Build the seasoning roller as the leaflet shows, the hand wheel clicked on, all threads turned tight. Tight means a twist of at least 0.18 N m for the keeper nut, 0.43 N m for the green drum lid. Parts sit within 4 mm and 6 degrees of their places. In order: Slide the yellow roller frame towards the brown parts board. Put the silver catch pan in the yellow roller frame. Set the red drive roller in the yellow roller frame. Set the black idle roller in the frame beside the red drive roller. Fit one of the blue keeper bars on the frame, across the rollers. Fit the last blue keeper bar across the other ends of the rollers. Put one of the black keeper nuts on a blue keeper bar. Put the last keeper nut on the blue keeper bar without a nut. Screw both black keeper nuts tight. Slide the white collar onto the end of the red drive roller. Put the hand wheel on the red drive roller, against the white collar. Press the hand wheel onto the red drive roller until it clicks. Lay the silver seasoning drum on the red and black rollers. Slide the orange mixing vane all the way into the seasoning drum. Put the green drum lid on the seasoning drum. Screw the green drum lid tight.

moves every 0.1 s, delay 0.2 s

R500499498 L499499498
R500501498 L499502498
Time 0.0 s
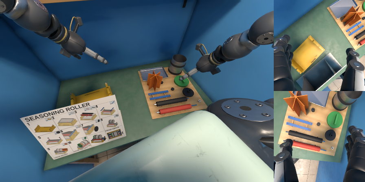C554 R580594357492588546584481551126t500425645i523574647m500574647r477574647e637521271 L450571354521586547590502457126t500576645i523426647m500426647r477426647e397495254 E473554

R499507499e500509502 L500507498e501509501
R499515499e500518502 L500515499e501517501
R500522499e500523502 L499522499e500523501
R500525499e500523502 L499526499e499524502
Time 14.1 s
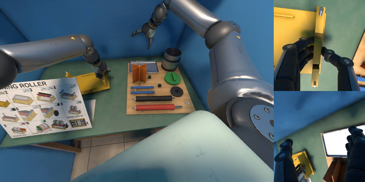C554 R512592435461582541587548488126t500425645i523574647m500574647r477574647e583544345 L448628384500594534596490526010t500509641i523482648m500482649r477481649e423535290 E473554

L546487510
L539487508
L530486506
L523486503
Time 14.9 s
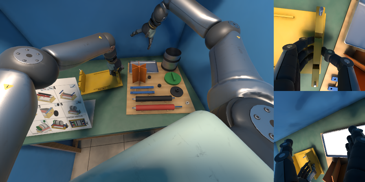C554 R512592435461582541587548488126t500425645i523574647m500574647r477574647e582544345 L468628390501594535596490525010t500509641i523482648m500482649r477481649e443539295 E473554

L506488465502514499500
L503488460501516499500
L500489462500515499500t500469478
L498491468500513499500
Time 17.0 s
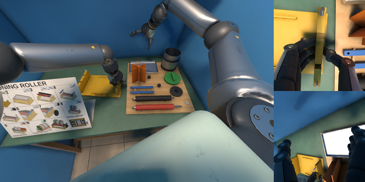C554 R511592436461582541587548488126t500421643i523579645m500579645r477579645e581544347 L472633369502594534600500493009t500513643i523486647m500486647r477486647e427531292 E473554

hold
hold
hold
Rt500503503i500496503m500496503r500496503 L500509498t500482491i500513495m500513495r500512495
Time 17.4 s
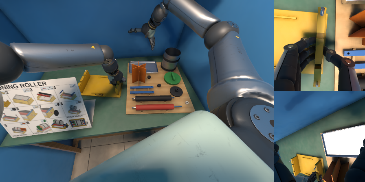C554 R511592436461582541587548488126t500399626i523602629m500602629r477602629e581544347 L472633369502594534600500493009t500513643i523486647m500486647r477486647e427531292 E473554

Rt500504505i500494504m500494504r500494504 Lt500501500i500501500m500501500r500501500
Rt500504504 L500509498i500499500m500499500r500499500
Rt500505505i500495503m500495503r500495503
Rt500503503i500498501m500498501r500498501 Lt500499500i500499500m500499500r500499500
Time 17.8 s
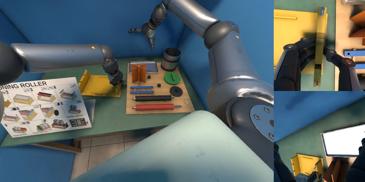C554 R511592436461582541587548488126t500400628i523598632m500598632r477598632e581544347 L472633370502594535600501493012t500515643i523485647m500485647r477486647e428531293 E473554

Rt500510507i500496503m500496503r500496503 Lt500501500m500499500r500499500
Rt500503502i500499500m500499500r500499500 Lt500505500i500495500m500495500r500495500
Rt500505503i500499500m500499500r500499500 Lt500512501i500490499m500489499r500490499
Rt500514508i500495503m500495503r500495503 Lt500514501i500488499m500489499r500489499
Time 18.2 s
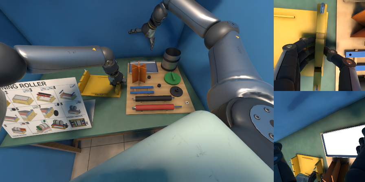C554 R511592436461582541587548488126t500406633i523594634m500594634r477594634e581544346 L472635369502594534600500493015t500516643i523483648m500483648r477483647e428533292 E473554

Rt500499499i500499500m500499500r500499500 Lt500510501i500492499m500493499r500493499
Ri500499500m500499500r500499500 Lt500505501i500497500
Lr500499500
R500499497497503501500 L499491498
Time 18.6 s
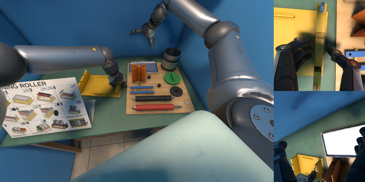C554 R511592436461582541587548488126t500412636i523591635m500591635r477591635e581544346 L472635369502594534600500493037t500528644i523473647m500473647r477474646e428533292 E473554

R501500495492509502500t500498499 L499476498
R501503491486517503500 L499459499
R503509487481524504500 L499446499
R504516484478529504500e477491505 L491442498500497498500
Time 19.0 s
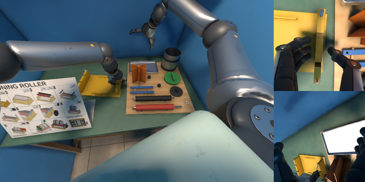C554 R512593435462585537584548476126t500407633i523591635m500591635r477591635e579543347 L472629369502594534600500493038t500529645i523473647m500473647r477473646e427530291 E473554

R505521483477531503500e476486504 L477445498500492494500
R504522483478532501500e472486504 L461456498500489490500
R504525482478533499500e471491503 L449468499500488488500
R504526483480532498500e468494503 L444480498500488488500
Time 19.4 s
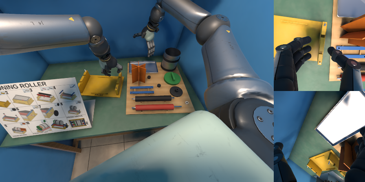C554 R513601429471593522560536429126t500406633i523591635m500591635r477591635e571540349 L465605369505594535600494501039t500529645i523473647m500473647r477473646e422517286 E473554

R505528485481532497500e462499503 L442486499499487489500
R505528487484529496500e460506503 L442490498498487489500
R503525491489521496500e463510502 L441492499499488489500
R502518494493513497500e471510502 L441496498499488489500
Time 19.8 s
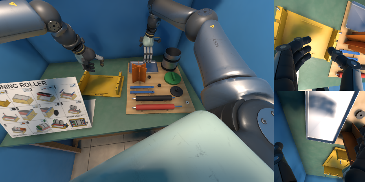C554 R516613422481598505519509402126t500406633i523591635m500591635r477591635e560536350 L442596369514592536595477520039t500529645i523473647m500473647r477473646e404516275 E473554

Re483506501 L441499498498488488500
L441500498497488488500
L440501498497488489500
L443504498497488489500
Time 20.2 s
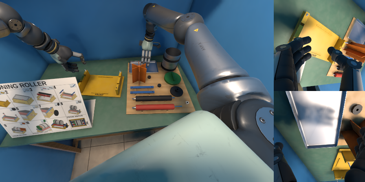C554 R517619421484599500503500400126t500406633i523591635m500591635r477591635e551539350 L416595369524590537585462537039t500529645i523473647m500473647r477473646e391521266 E473554

L443506498496488488500
L450508498496488488500
L462509499497490490500
L478508499498493493500
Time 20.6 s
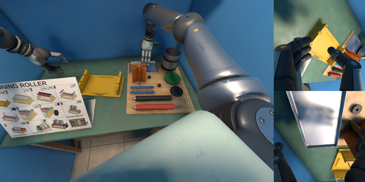C554 R517619421484599500503500400126t500406633i523591635m500591635r477591635e550539350 L391598368533587537568451554039t500529645i523473647m500473647r477473646e387527265 E473554

L491503499
R501499496
hold
hold
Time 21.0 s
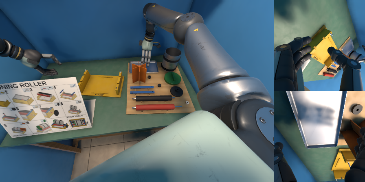C554 R517619421484599500504500400126t500406633i523591635m500591635r477591635e551539350 L382600368538585538559447560039t500529645i523473647m500473647r477473646e389531268 E473554

hold
L501500498
R502500496 L502501497
hold
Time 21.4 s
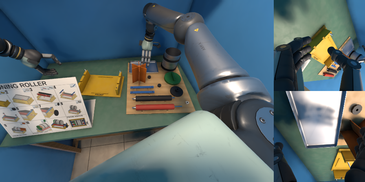C554 R517619421484599500504500400126t500406633i523591635m500591635r477591635e551539350 L382600369537585538559447560039t500529645i523473647m500473647r477473646e389531269 E473554

R502499496
hold
hold
R501511497
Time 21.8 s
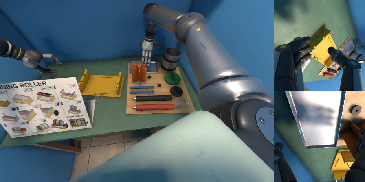C554 R517619421484599500504500400126t500406633i523591635m500591635r477591635e552539350 L383601368537585538559447560039t500529645i523473647m500473647r477473646e389531268 E473554

R501522497501501500500
R501528497
R501528498e496515502
R500525498
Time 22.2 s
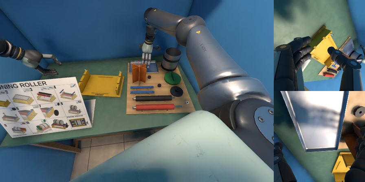C554 R518626421484599500503501400126t500406633i523591635m500591635r477591635e554541350 L383601368537585538559447560039t500529645i523473647m500473647r477473646e389531268 E473554

R500521497
R500520497
R500516498
R500510497
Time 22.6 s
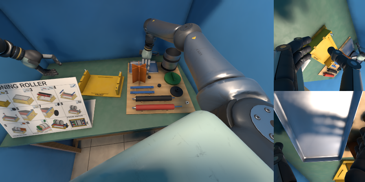C554 R518636421484599500503501400126t500406633i523591635m500591635r477591635e553547351 L383601368537585538559447560039t500529645i523473647m500473647r477473646e389532268 E473554

hold
hold
hold
hold
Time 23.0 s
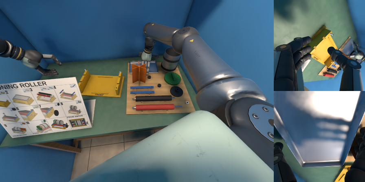C554 R517641421484599501503501400126t500406633i523591635m500591635r477591635e553550351 L383601368537585538559447560039t500529645i523473647m500473647r477473646e389532268 E473554

hold
R501498498
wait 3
Rt500503503i500497503m500497503r500497503
Rt500505504i500496504m500496504r500496504
Rt500506504
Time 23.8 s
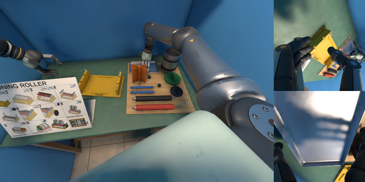C554 R517641421484599501503501400126t500406633i523591635m500591635r477591635e552550351 L383601368537585538559447560039t500529645i523473647m500473647r477473646e389532268 E473554

Rt500507505i500495504m500495504r500495504
Rt500506504i500494504m500494504r500494504
Ri500493504m500493504r500493504
Rt500506504i500493504m500493504r500493504
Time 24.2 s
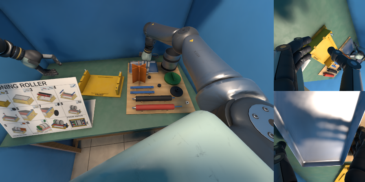C554 R517641421484599501503501400126t500412638i523586639m500586639r477586639e552550351 L383601368537585538559447560039t500529645i523473647m500473647r477473646e389532268 E473554

Rt500501501i500499501m500494504r500494504
Ri500499500m500499500r500499500
Rt500507503i500497501m500498500r500498500
Rt500514506i500493503m500495502r500495502
Rt500518508i500491504m500492504r500492504
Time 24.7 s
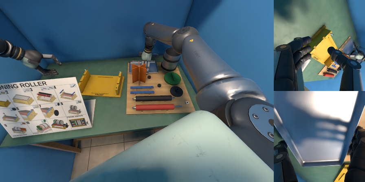C554 R517640421484599500503501400126t500414639i523582642m500582642r477581643e552550351 L383601368537585538559447560039t500529645i523473647m500473647r477473646e389532268 E473554

Rm500491504
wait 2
R501486497r500492503
R501470497
R500452498
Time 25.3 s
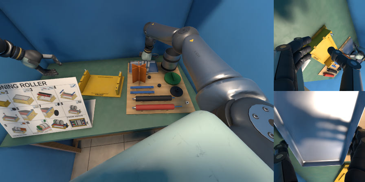C554 R518640421484599501503501400126t500416640i523581642m500581642r477581643e553550351 L383601368537585538559447560039t500529645i523473647m500473647r477473646e389532268 E473554

R501442497
R501437497e492466496
R499437495e489461493
R492441491e487461491
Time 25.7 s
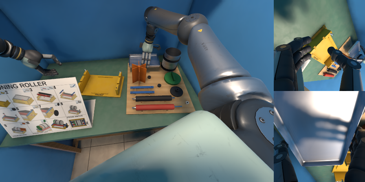C554 R518619421484599501503501400126t500416640i523581642m500581642r477581643e555540350 L383601368537585538559447560039t500529645i523473647m500473647r477473646e388531268 E473554

R482446486500501500500e485467491
R469460477500502500500e487475493
R458474470e489479493
R451483467500502500500e489483493
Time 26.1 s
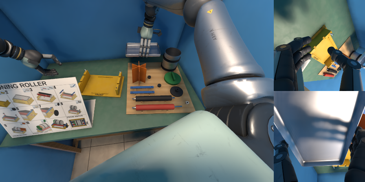C554 R512595417484599501502502400126t500416640i523581642m500581642r477581643e553522346 L383601368537585538559447560039t500529645i523473647m500473647r477473646e389532268 E473554

R450490467500502500500e484490495
R449496467500501500500e479492495
R450500467500501500500
R450504467500502500500
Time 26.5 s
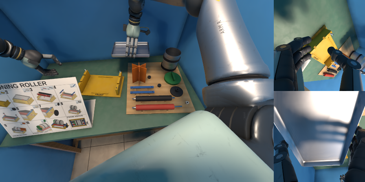C554 R491589404484599502499502400126t500416640i523581642m500581642r477581643e550514343 L383601368537585538559447560039t500529645i523473647m500473647r477473646e389532268 E473554

R450507467
R450511467500501501500
R452514468500502501500
R453519469
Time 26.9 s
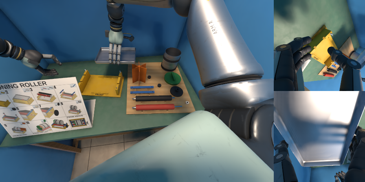C554 R469591390485599502497502400126t500416640i523581642m500581642r477581643e541514342 L383601368537585538559447560039t500529645i523473647m500473647r477473646e389532268 E473554

R455523471500501500500
R459529474500501500500
R465535477500501501500
R479533485500501501500e478519497
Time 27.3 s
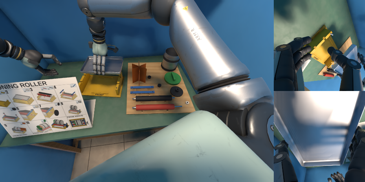C554 R448601377485599502494501400126t500416640i523581642m500581642r477581643e527519340 L383601368537585538559447560039t500529645i523473647m500473647r477473646e389532268 E473554

R491528492
R498516497
hold
hold
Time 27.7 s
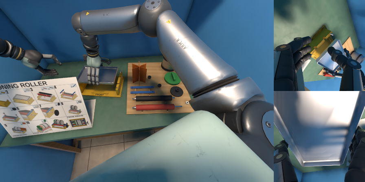C554 R440614371485599502493501400126t500416640i523581642m500581642r477581643e518527339 L383601368537585538559447560039t500529645i523473647m500473647r477473646e389532268 E473554

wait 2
Rt500515506i500491504
hold
R503499501
hold
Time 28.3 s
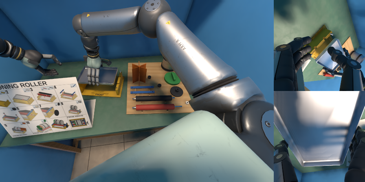C554 R439615371484599502493501400126t500416640i523581642m500581642r477581643e518528339 L383601368537585538559447560039t500529645i523473647m500473647r477473646e389532268 E473554

hold
hold
R502503498500501507500
R502507497501502512500
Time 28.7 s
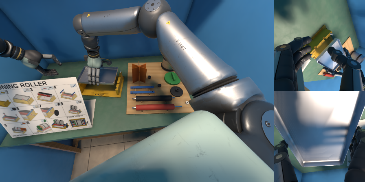C554 R440615372484599502493501400126t500416640i523581642m500581642r477580643e518528339 L383601368537585538559447560039t500529645i523473647m500473647r477473646e389532268 E473554

R503508499501501509500
R502508499500500504500
R500510498
R500510499
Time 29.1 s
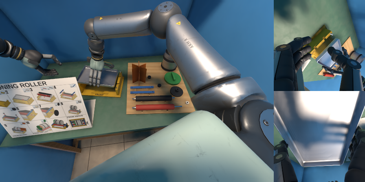C554 R439618372474596504492501400126t500416640i523581642m500581642r477580643e527531344 L383601368537585538559447560039t500529645i523473647m500473647r477473646e389532268 E473554

R502506499500500499500
R505504499500500498500
R505503499500500496500
R503505499500500495500
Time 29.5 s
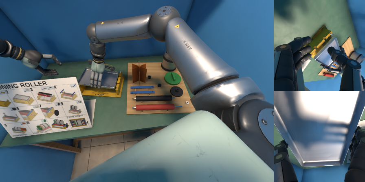C554 R440623371474596503492501400126t500416640i523581642m500581642r477580643e528533345 L383601368537585538559447560039t500529645i523473647m500473647r477473646e389532268 E473554

R501506499499500493500
R501507499499501493500
R501504499500501496500
hold
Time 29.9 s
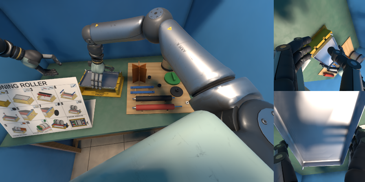C554 R440626371482598502492501400126t500416640i523581642m500581642r477580643e522534343 L383601368537585538559447560039t500529645i523473647m500473647r477473646e389532268 E473554

hold
hold
R501504500500500499500
R500510500
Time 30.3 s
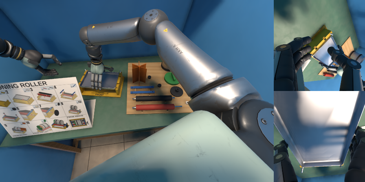C554 R440627371484599502492501400126t500416640i523581642m500581642r477580643e519535341 L383601368537585538559447560039t500529645i523473647m500473647r477473646e389532268 E473554

R500516499
R500519498
R501521496500500501500
R501519497
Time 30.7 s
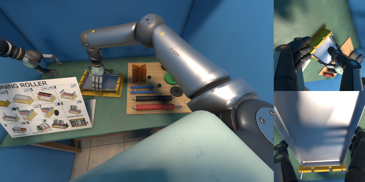C554 R440632371486599502492501400126t500416640i523581642m500581643r477580643e517537341 L383601368537585538559447560039t500529645i523473647m500473647r477473646e389532268 E473554

R502511499
R501502501
R501502502
R502502503
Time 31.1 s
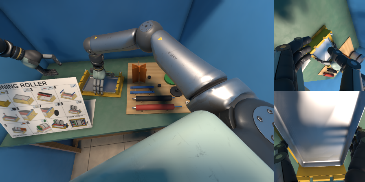C554 R440638371485599501492500400126t500416640i523581642m500581642r477581643e516542341 L383601368537585538559447560039t500529645i523473647m500473647r477473646e389532268 E473554

R502501503
R502501503
hold
hold
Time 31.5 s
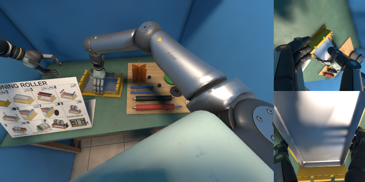C554 R440638372485599500492499400126t500417640i523582642m500581642r477581642e515542341 L383601368537585538559447560039t500529645i523473647m500473647r477473646e389532269 E473554

R501498498
R502498496
hold
R501499497
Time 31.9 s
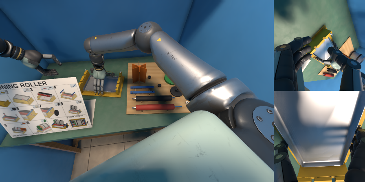C554 R440639372485599502492500400126t500417640i523582642m500581642r477581642e516543341 L383601368537585538559447560039t500529645i523473647m500473647r477473646e389532268 E473554

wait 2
Rt500511505i500493503m500494503r500495502
Rt500504502i500498501m500498501r500498501
Rt500499500i500501500m500501500r500501500
Ri500501499m500501499r500501499
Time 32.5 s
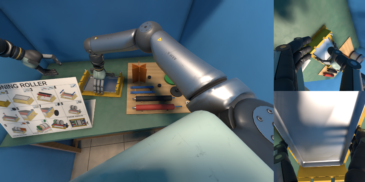C554 R440639372485599502492501400126t500415639i523581642m500581643r477580643e516542341 L383601368537585538559447560039t500529645i523473647m500473647r477473646e389531268 E473554

Rt500500499i500501499m500501499r500501499
Ri500502499m500502499r500502499
Rt500498498i500504498m500504498r500504498
Rt500494496i500507495m500507495r500508495
